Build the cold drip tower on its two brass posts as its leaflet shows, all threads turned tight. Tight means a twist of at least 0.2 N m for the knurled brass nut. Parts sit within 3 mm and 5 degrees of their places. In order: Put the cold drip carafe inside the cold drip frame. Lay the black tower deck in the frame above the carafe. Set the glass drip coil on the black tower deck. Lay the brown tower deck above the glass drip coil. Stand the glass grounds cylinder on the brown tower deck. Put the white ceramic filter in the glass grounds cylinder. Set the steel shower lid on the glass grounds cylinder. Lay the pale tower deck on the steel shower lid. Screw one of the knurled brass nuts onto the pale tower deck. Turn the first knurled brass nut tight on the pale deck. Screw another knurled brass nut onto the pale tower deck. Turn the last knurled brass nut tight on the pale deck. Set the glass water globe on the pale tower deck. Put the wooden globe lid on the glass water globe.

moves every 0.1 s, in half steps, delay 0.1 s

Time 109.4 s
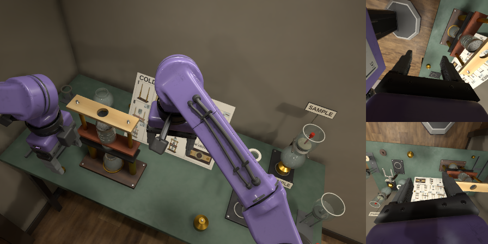C553 R507636332500600500401500511074e551610267 L444656333508600497529500596072e357608323

hold
hold
hold
hold
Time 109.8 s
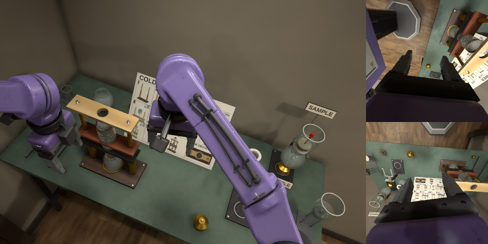C553 R507636332500600500401500511074e551610267 L444656333508600497529500596072e357608323

hold
hold
hold
L497504501500496500474
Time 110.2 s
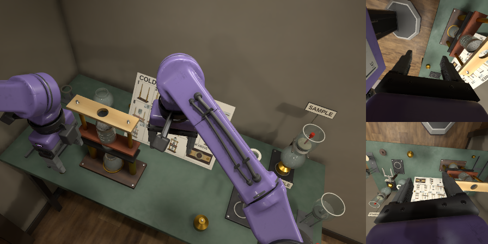C553 R507636332500600500401500511074e552610267 L444656334508600497529501596072e357608323

L494514506500488500500
L486530515502472501500
L479546525502456501500
L469566533501438503500
